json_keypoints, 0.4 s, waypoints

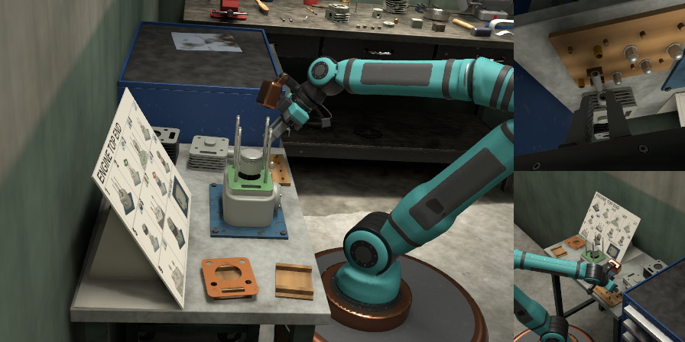R 350 -153 78, 60 -3 -80, 4 100 -1, 17. Camera 665 1305 728, -17 -88 -45, -98 15 9
{"arm": {"points": [277.7, -149.3, 173.1, 349.6, -171.4, 77.7, 351.0, -134.0, 77.4]}}

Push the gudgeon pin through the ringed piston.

{"arm": {"points": [277.8, -151.3, 160.8, 351.0, -172.4, 66.2, 352.3, -135.0, 66.3]}}
